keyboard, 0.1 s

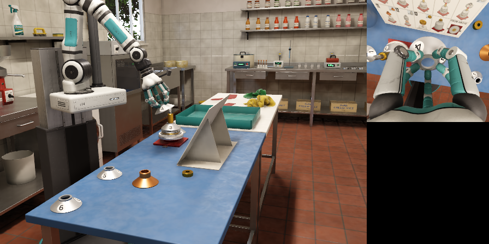R -112 295 1595, 40 91 -7, -82 32 -46, 40, tips 0 -29 146, 27 -9 146, 16 23 146, -16 22 146, -26 -9 146. Base. Camera 543, 0 24 97, 100 2 0

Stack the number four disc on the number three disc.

> d5 r2 w26 q3 j5 x15
